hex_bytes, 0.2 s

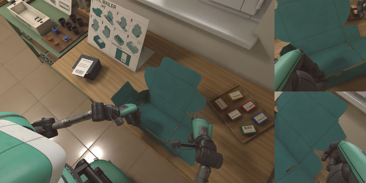R 156 779 261, -10 97 23, 26 -20 95, 29, tips 16 17 112, 16 77 113, 6 44 74, -10 40 66, -21 39 59. L -70 814 314, 34 90 -28, -64 0 -77, 0, tips 15 -34 124, 21 -46 124, 3 -47 124, -12 -47 121, -28 -49 109. Base. Camera 870, -8 86 51, 100 9 0

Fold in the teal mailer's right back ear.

6DE80881574E806A58B857FE8477D380A7C17DE8008008008018067EF800800800800800800800800800FFF80080080080080080080280D7F5800800800800800800800800800
